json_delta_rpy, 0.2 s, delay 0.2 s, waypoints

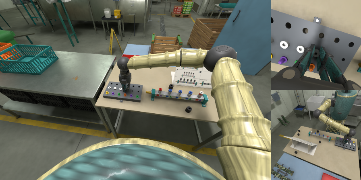R 666 166 21, 0 0 -100, -1 -100 0, 17. Base. Camera 128 11 618, 66 10 -74, 15 -99 0

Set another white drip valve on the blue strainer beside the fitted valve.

{"arm": {"position": {"x": -0.5, "y": -93.8, "z": 56.2}, "rotation": {"roll": -0.3, "pitch": 0.0, "yaw": 0.4}, "grip": 0.08}, "base": {"forward": 0.1, "left": 0.0, "turn_left": 0.0}}
